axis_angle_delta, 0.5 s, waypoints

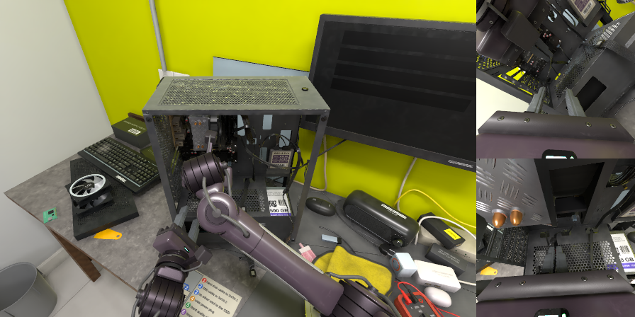R 611 77 239, 69 5 -72, 3 -100 -4, 3. L 526 126 187, 99 -8 -11, -13 -52 -84, 40. Base. Head 0 38. Camera 142 2 680, 79 0 -61, 0 -100 0

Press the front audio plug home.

right position: 0.0 -0.1 0.0; gripper: 0.0
left position: 0.0 0.0 0.0
